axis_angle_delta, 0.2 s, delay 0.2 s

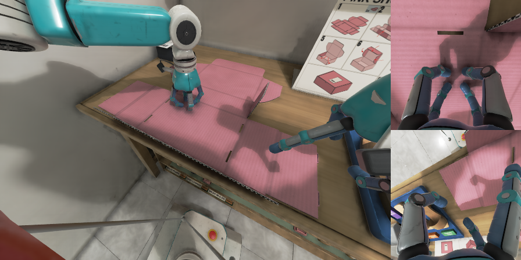R 320 -144 127, 10 -17 -98, 97 25 6, 43, tips 0 -28 111, 96 0 109, 0 28 111, -96 0 108. L 463 188 12, 2 1 -100, 78 62 2, 31, tips 0 24 120, 21 0 120, 0 -21 119, -21 0 120. Base. Head 22 51. Camera 144 28 307, 58 24 -78, 38 -93 0

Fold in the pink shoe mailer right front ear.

right position: -6.8 -5.3 -1.6; rotation: -0.15 0.14 -0.98 20.0; gripper: 4.3; thumb: 0.0 0.0 0.0; index: 0.0 0.0 0.0; middle: 0.0 0.1 0.0; ring: 0.1 0.0 0.1
left position: -0.4 -0.2 -1.7; rotation: -0.41 0.89 -0.21 1.4; gripper: 4.4; thumb: 0.0 0.5 0.3; index: 0.8 0.0 0.3; middle: 0.0 -0.8 0.3; ring: -0.8 0.0 0.3
base: 0.0 0.0 0.0
head: -0.2 0.0
